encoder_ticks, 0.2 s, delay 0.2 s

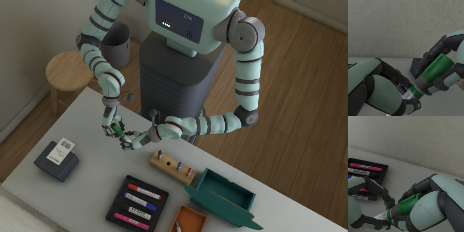R joints 36 25 -40 111 49 -93 110, 473 -20 171, 1 51 -86, 97 -20 -11, 19, tips 13 23 104, 18 55 105, 3 54 105. L joints 29 33 -45 102 42 -34 86, 474 2 143, -1 -84 -54, -100 1 0, 16, tips 13 -24 105, 17 -52 106, 3 -53 104. Torso joints 302. Base. Camera 803 296 1181, -44 -15 -89, -48 87 9
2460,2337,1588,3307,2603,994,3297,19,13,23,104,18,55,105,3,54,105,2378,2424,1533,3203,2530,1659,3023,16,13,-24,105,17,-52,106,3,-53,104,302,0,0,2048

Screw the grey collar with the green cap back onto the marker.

2457,2412,1558,3307,2581,1232,3054,25,13,19,105,17,58,105,3,59,104,2378,2423,1533,3203,2529,1658,3023,1,15,-42,99,17,-38,100,3,-50,104,302,0,0,2048
